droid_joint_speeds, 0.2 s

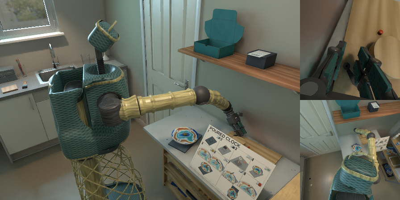R joints 95 3 39 55 -97 -74 -54, 998 -159 43, 28 -65 -71, -93 -38 -2, 27. Torso joints 762. Base. Camera 45 -1224 1060, 20 85 -49, 97 -25 -4

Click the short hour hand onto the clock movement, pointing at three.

[0.01, 0.00, -0.01, 0.02, -0.01, 0.01, 0.03, 0.92, 0.000, 0.000, 0.000, 0.00]
